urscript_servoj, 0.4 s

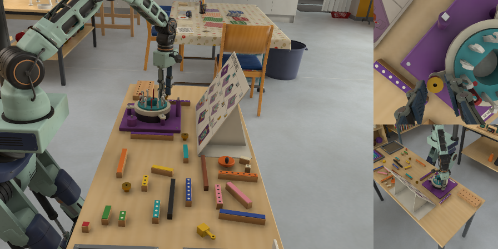R joints -41 48 12 79 -11 54 88, 424 444 92, 1 0 -100, -53 -85 -1, 33. Torso joints 356. Base. Camera 497 -1003 686, 2 89 -46, 100 0 4
servoj([-0.7154, 0.8363, 0.2107, 1.3704, -0.1985, 0.9488, 1.5330])
rq_move(193)
set_torso([0.356])
set_base([0.000, 0.000, 0.0000])

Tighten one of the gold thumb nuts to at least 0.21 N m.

servoj([-0.7141, 0.8366, 0.2131, 1.3712, -0.1999, 0.9489, 1.5186])
rq_move(223)
set_base([0.000, 0.000, -0.0002])
